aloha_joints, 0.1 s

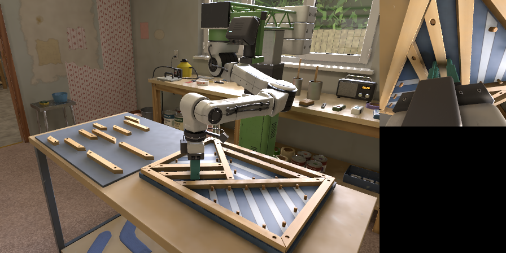R joints -74 79 89 91 -79 -91 28, 771 220 36, 0 0 -100, -71 -71 0, 21. Torso joints 350. Base. Camera 1324 698 468, -69 -63 -35, -67 74 0
[-1.297, 1.377, 1.551, 1.591, -1.379, -1.596, 0.493, 0.22, 0.350, 0.000, 0.000, 0.000]

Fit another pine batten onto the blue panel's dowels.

[-1.297, 1.375, 1.553, 1.590, -1.377, -1.594, 0.493, 0.38, 0.350, 0.000, 0.000, 0.000]
